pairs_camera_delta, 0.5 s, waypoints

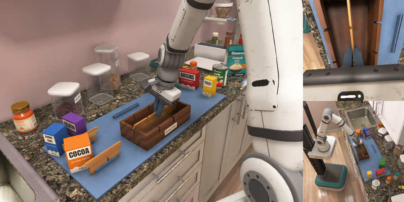R 21 41 796, -17 77 61, -73 -52 45, 3. Camera 503, -2 -88 -48

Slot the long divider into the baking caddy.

position x=+1 y=+4 z=+1 rotation rx=-8.1 ry=+4.4 rz=-7.8 grip=-3
